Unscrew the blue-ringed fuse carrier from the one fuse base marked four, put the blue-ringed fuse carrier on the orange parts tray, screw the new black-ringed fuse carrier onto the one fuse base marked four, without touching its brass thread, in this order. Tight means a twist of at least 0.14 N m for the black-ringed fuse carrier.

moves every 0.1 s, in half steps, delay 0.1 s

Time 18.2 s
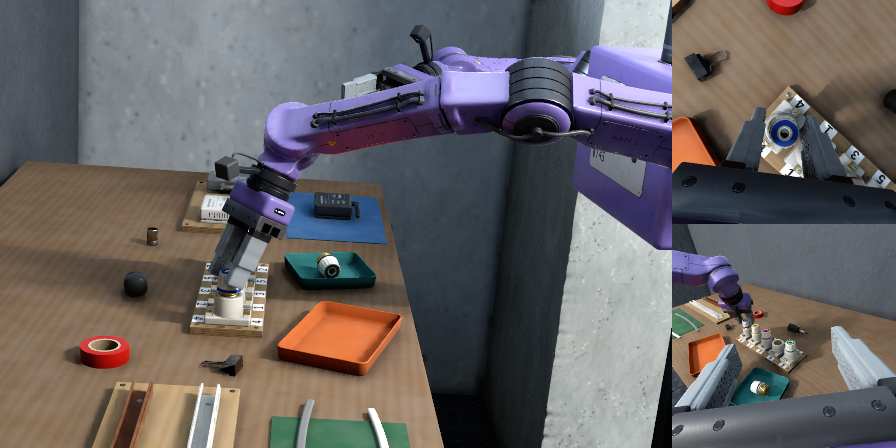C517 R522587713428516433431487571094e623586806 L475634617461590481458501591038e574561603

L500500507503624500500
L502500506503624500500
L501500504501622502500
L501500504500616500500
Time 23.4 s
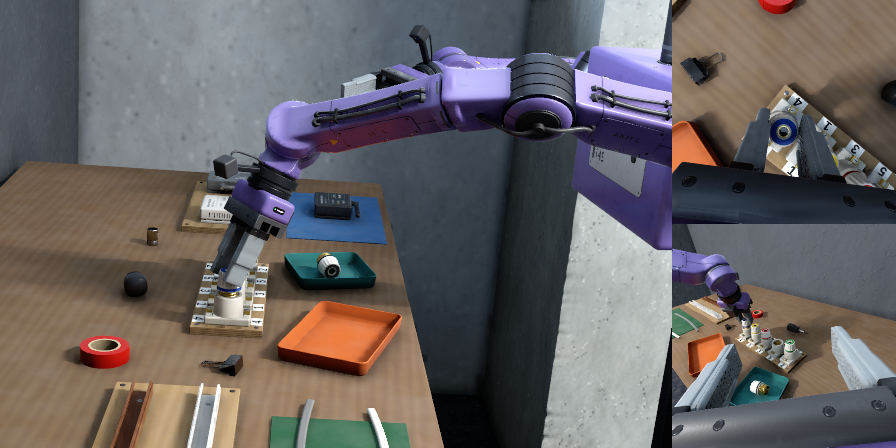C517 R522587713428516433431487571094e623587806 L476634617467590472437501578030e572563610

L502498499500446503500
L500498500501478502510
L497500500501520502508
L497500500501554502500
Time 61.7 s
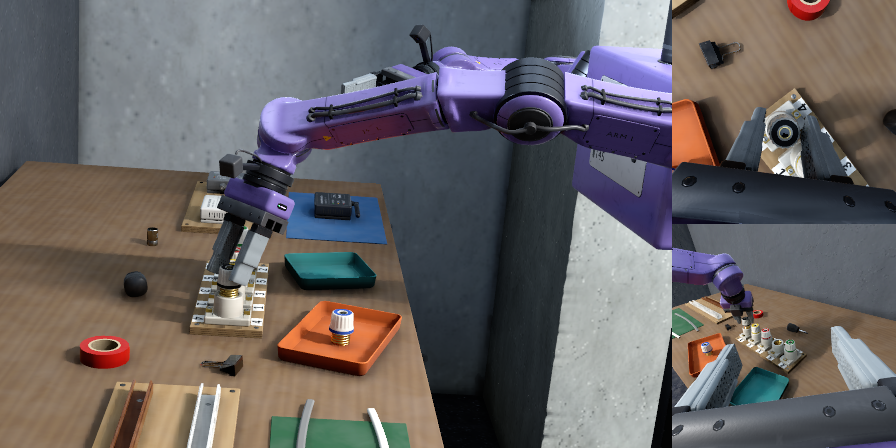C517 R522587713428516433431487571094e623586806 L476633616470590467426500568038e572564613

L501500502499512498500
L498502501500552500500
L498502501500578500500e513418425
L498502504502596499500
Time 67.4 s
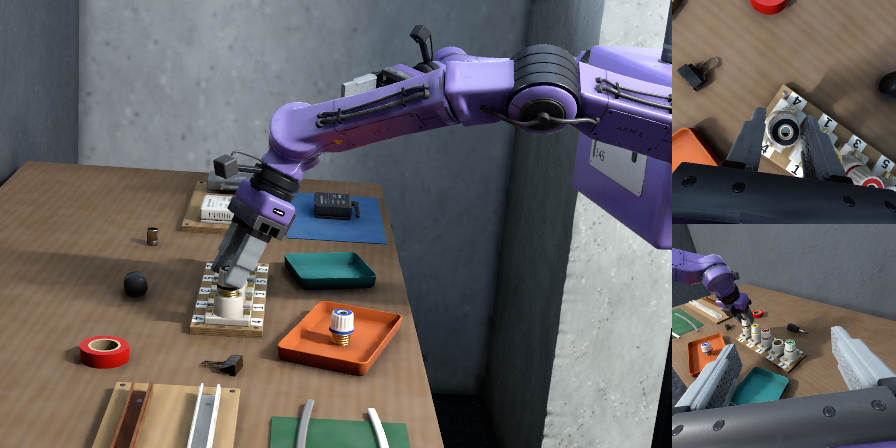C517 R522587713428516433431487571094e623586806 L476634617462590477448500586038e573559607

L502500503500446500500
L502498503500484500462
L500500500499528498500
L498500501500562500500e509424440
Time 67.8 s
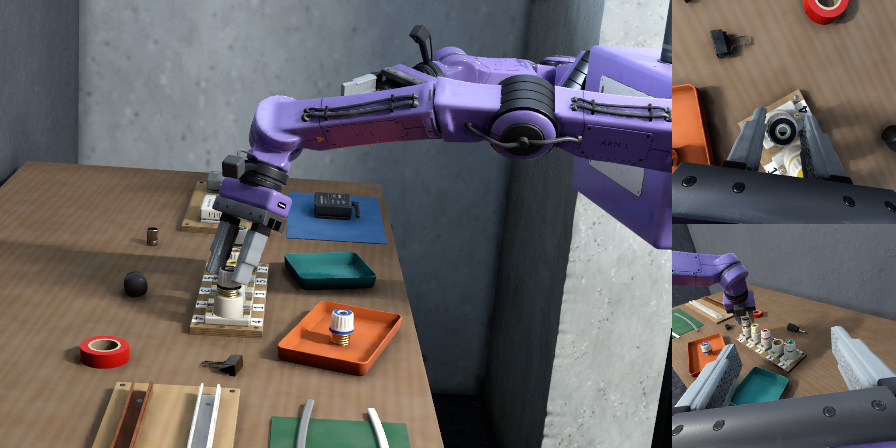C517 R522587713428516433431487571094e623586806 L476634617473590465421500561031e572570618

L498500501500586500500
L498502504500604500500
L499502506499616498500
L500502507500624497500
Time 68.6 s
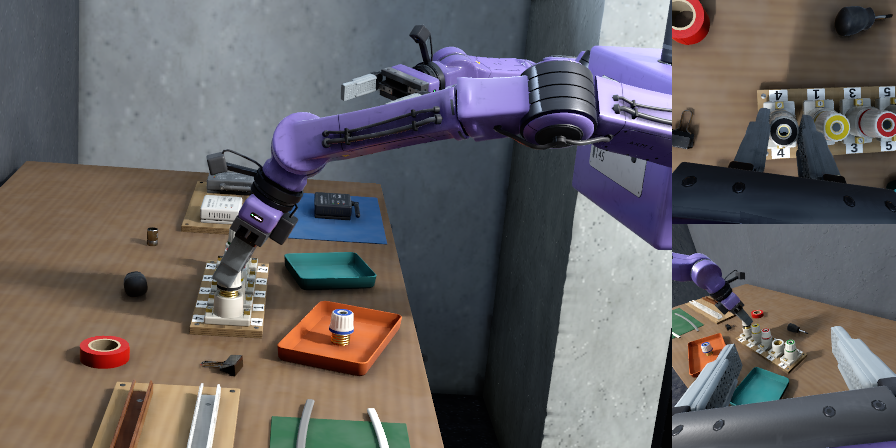C517 R522587712428516433431487571094e623586806 L475634618458590512527500596030e576561590

L502502503500598500500
L504500502501578502500
L503500500501548502500
L500502500501508502510
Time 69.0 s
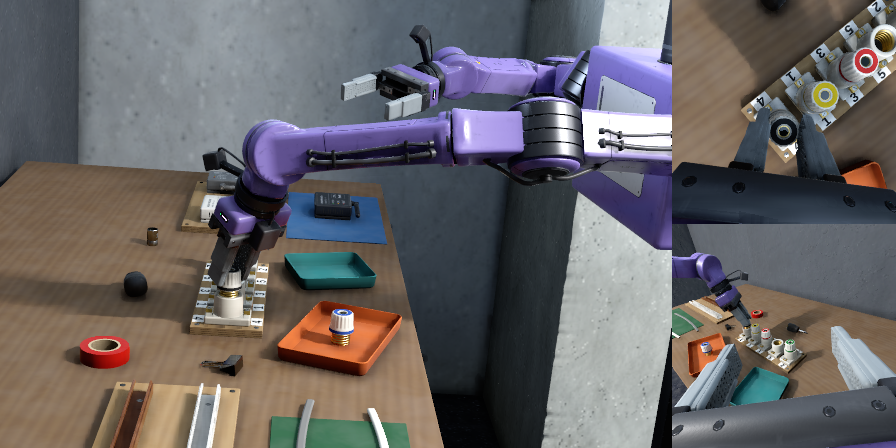C517 R522587713428516433431487571094e624586806 L476634619474591533578499563030e574573595

L499502498500464503508
L498500497500432503500e521442439
L498498497501408502500
L499498496500394500500e513424497
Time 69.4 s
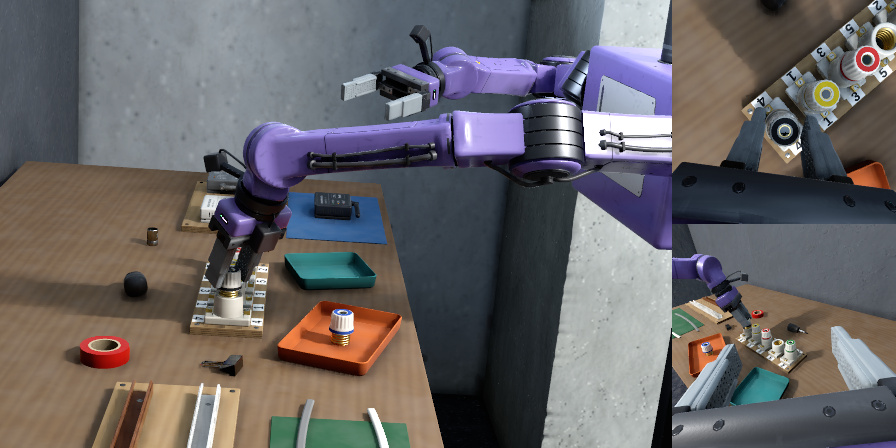C517 R522587712428516432431487571094e623586806 L476634619469590530570500571038e575570591

L499498496500384500500
L499498496500378500500
R500500500 L501498494501376502500
L500498493498374501500
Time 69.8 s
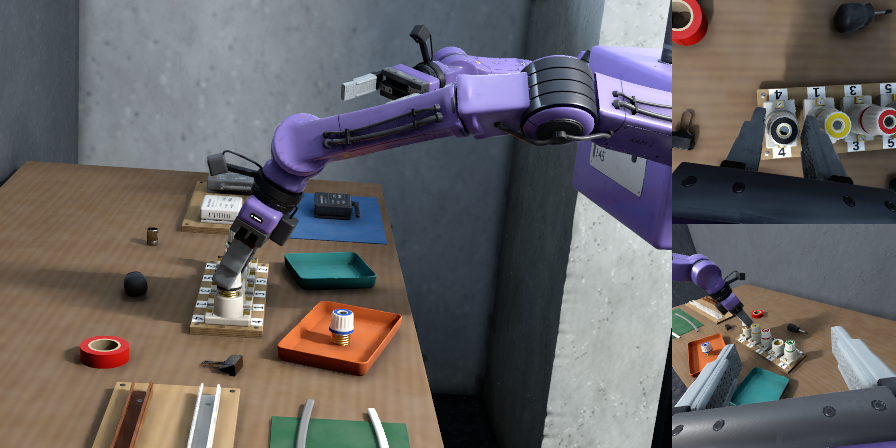C517 R522587713428516433431487571094e623586806 L476634618457590505511500599038e576558594

L500498493498380501500
L500498497498392501500
L503498498498406501500
L504498502500430500500
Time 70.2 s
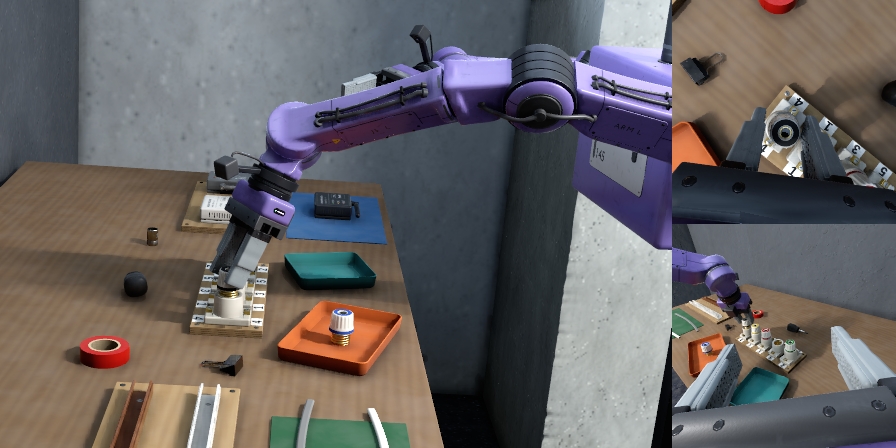C517 R522587713428516433431487571094e623586806 L476634617466590473437500578038e572563614

L505500504500460500462
L502502503500502500500
L500502500499544498500
L498502501499572498500
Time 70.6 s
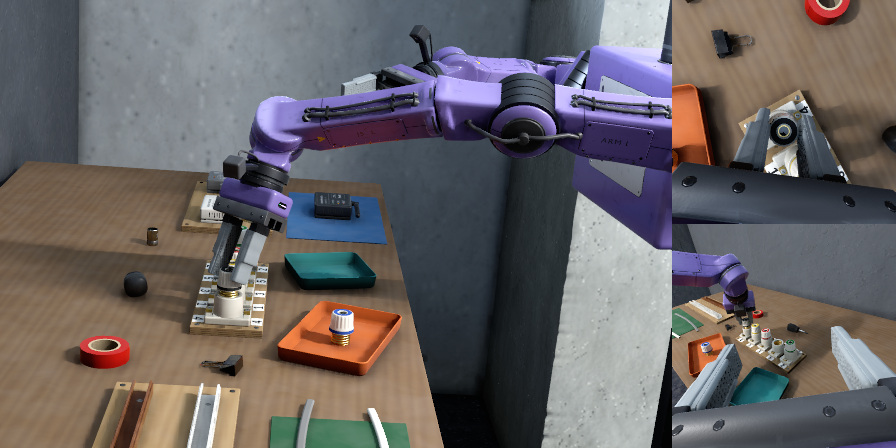C517 R522587713428516433431487571094e623586806 L476634617472590466423500564030e572566616

L498502504500594497500e517428421
L499502506500608497500
L499502506500620497500
L500502507499624498500
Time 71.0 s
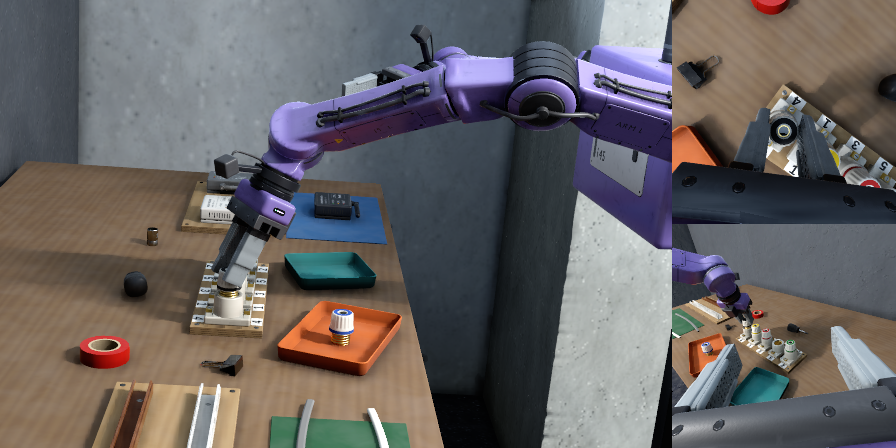C517 R523587713428516433431487571094e623586806 L475634617459590483462500592030e574557606

L502502506500624500500
L502502506500622500500
L504502505500616500500
L504502505500606500500
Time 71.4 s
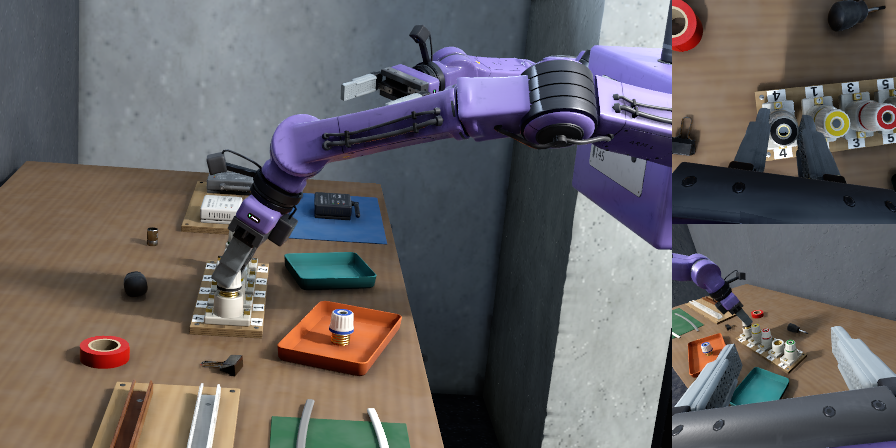C517 R522587712428516433431487571094e623586806 L475634619461590518543500591030e576564589

L502502503500594500500
L504502502501566502500
L503502500501534502510
L499502498501488502508
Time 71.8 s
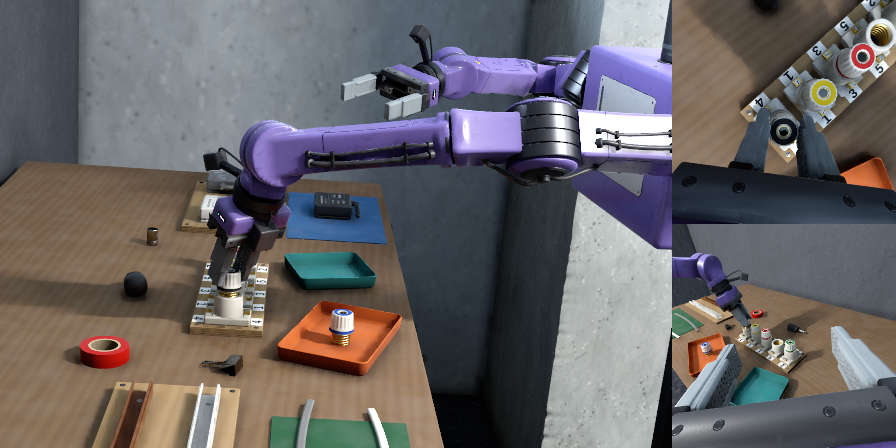C517 R522587713428516433431487571094e623586806 L476634619475590535580500560030e573573596

L498502497500450500500
L498500497500424500500
L498498497500406503500
L498498497500392503500
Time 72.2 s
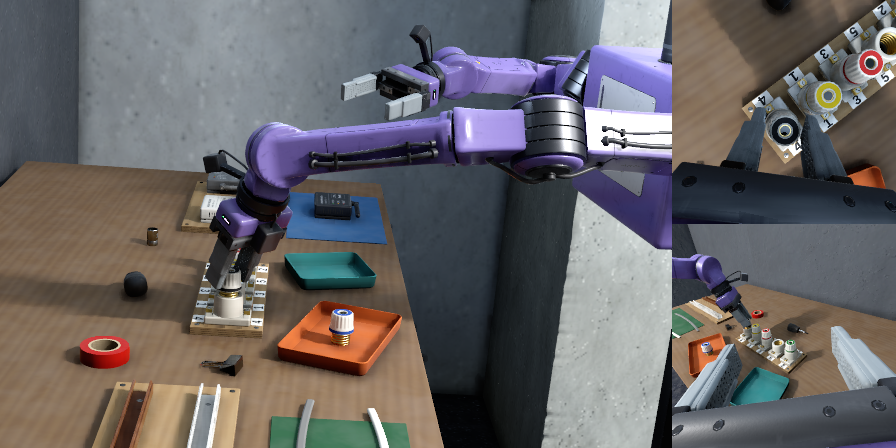C517 R522587712428516433431487571094e623586806 L476634619466590527562500579038e576567589

L499498496501382502500
L501498494500378500500
L500498493500376500500
L500498493498374501500
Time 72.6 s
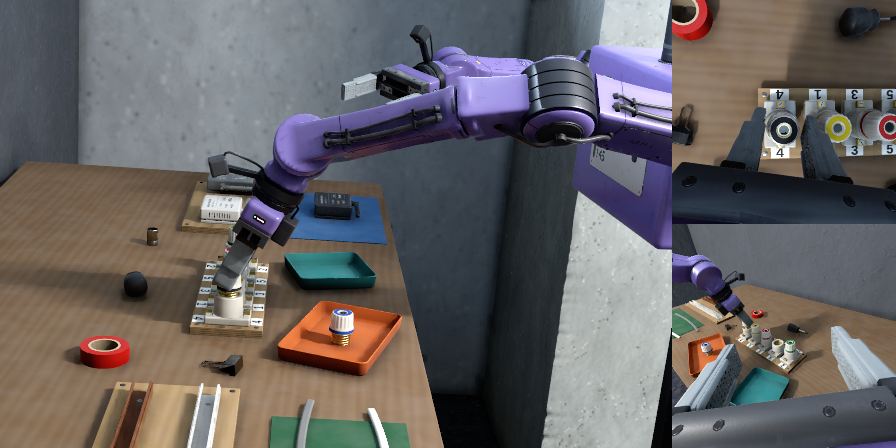C517 R522587713428516433431487571094e623586806 L476634618457590503506500600038e576559593

L501498494498384501500
L502498496498396501500
L503498498500410500500
L504500502500438500500
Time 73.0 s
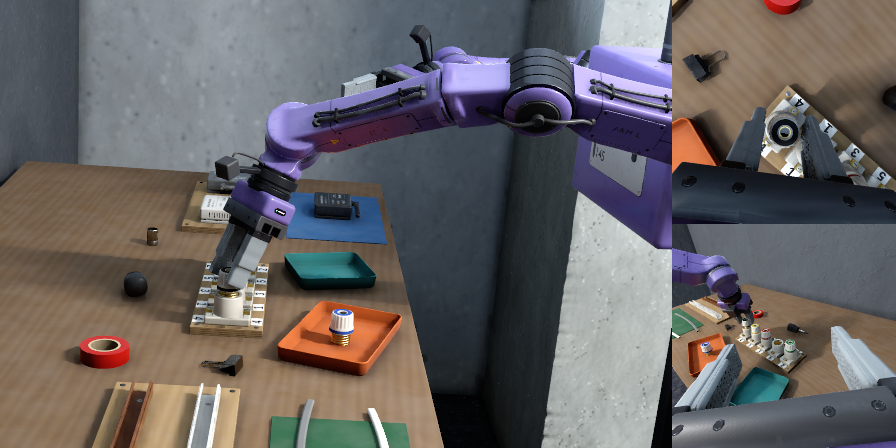C517 R522587713428516433431487571094e623586806 L476634617465590473440500580038e573561610

L504500505500470500462
L501502502499516498500
L500500500499552498500
L498502501502580499500
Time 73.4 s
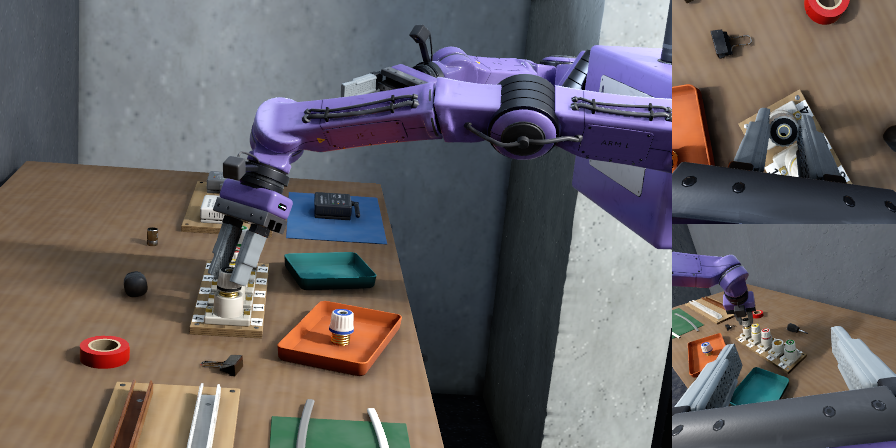C517 R522587713428516433431487571094e623586806 L476634617472590466422500563030e572569618

L498502504502598499500
L499502506500612497500
L500502507499622498500
L502502506499626498500
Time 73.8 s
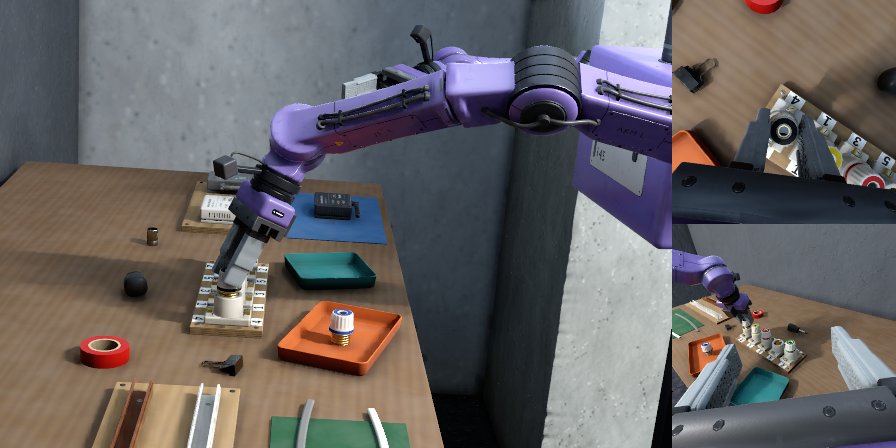C517 R522587713428516433431487571094e623586806 L475634617459590485466500594030e574558602

L502502506500624500500
L504502505499622498500
L504502505500612500500
L504502505500602500500
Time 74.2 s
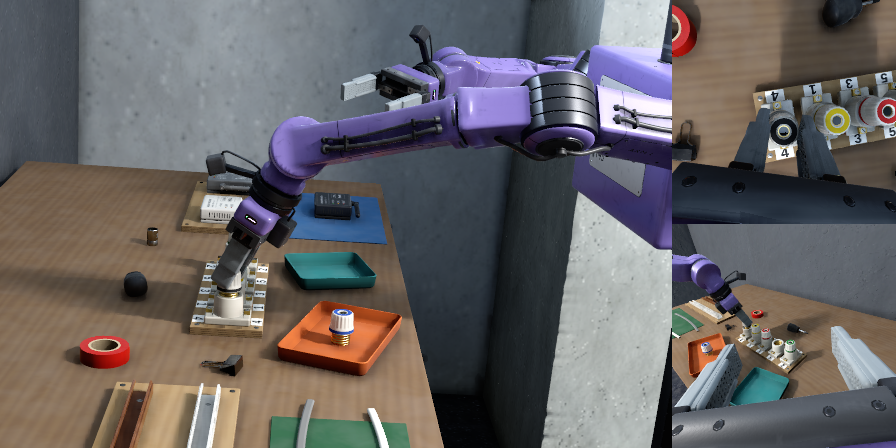C517 R522587712428516433431487571094e623586806 L476634619462590520548500588030e576567589

L504502502501586502500
L504502502501556502500
L503500500501528502500
hold
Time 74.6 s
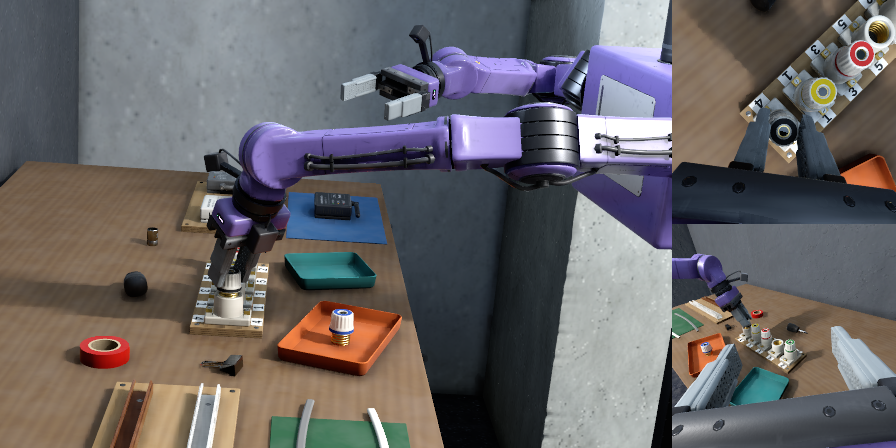C517 R522587713428516433431487571094e623586806 L476634619475590535581500559030e573574595

hold
hold
L500502497500470500510
L499502496500442500508
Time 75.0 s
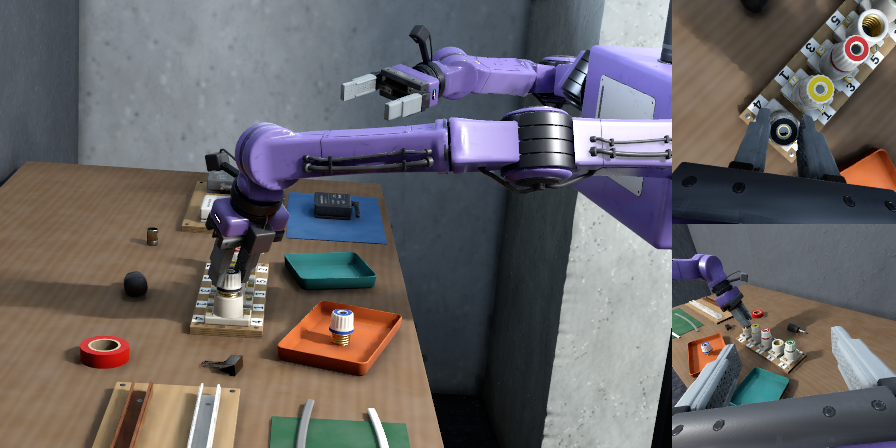C517 R522587712428516433431487571094e623586806 L476634619476590536583500556033e573575596

L498498494500416500500
L498496497501402502500e515436473
L498498497501390502500
L499498498500382500500
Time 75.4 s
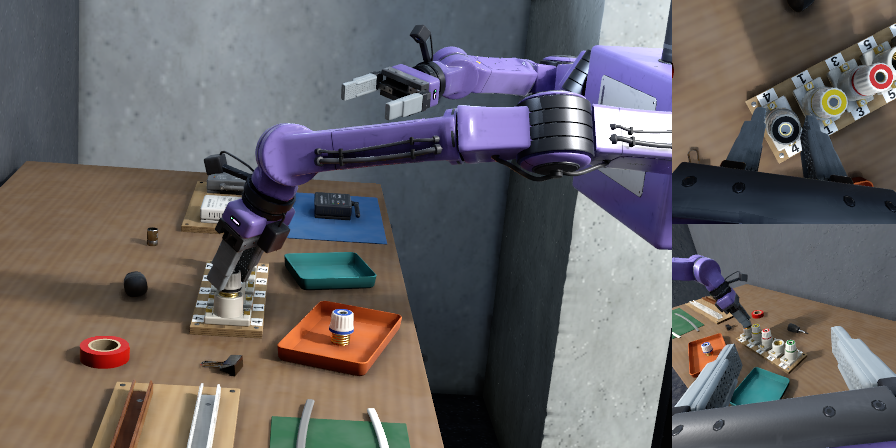C517 R522587712428516433431487571094e623586806 L476634618463590523553500585038e576567588

L501498494500378500500
L500498493500374500500
L500498493498376501500
L501498494498386501500
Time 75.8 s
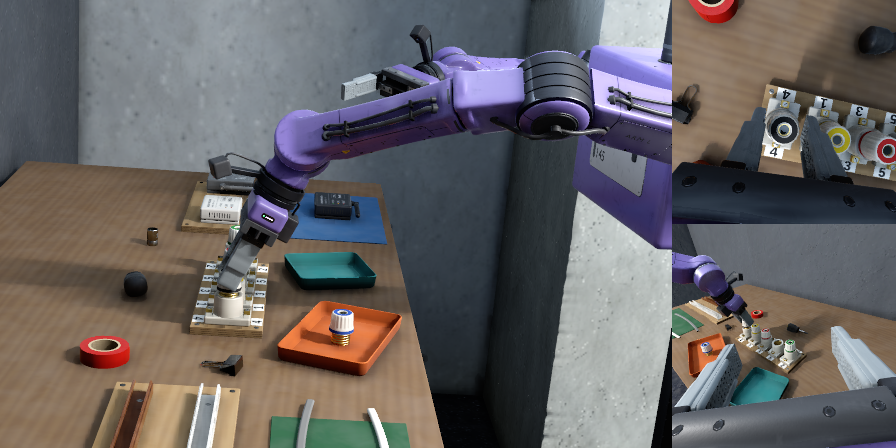C517 R522587713428516433431487571094e623586806 L476634617458590489474500597038e574559602

L502498496498398501500
L503498498498414501500
L504498502500444500500
L502500503500480500462
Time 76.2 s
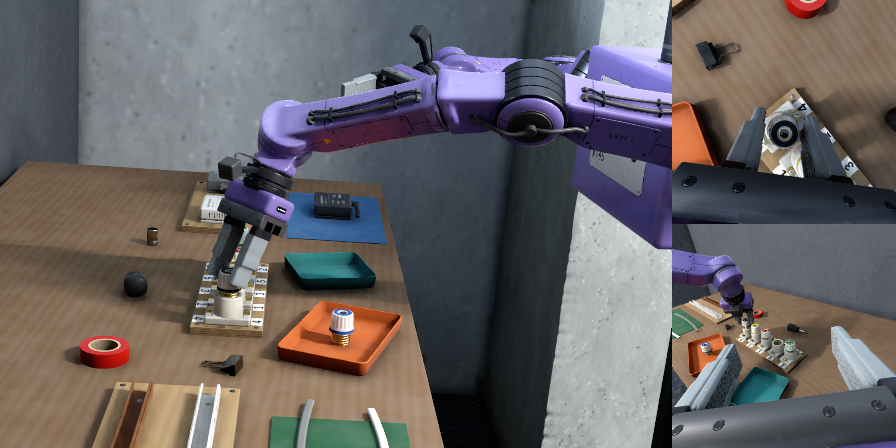C517 R522587713428516433431487571094e623586806 L476634616471590467424500565038e572570617

L501500502500524500500
L498502501500558500500e506430445
L500502503500580497500
L498502504500598497500
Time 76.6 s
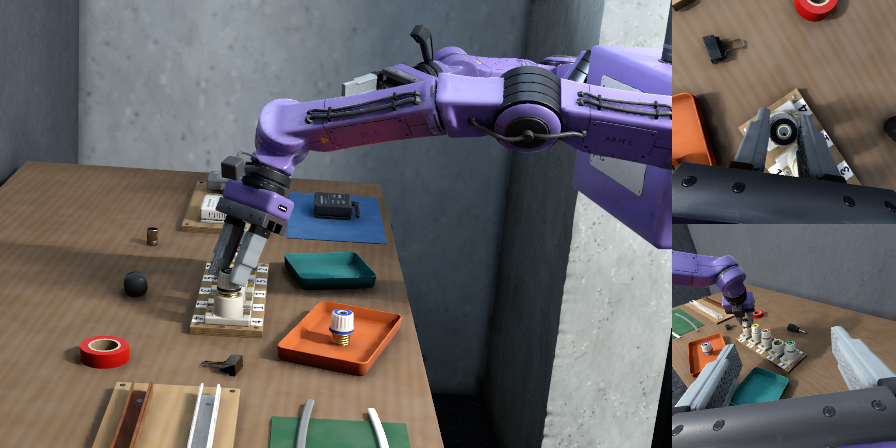C517 R523587713428516433431487571094e623586806 L476634617468590469430500572030e572565613

L499502506500612497500
L500502507500622497500
L502502506499624498500
L502502506499624498500
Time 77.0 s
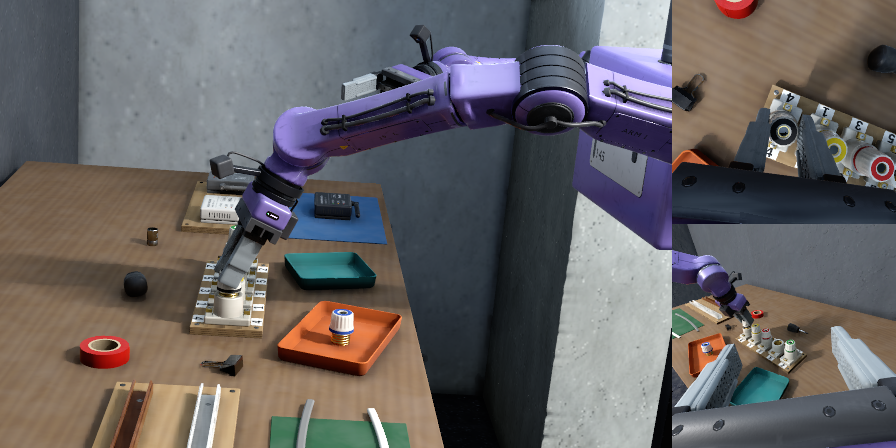C517 R522587713428516433431487571094e623586806 L475634618456590494487500599030e575558598

L504502505500620500500
L504502505500610500500
L504502502500598500500
L504502502500584500500
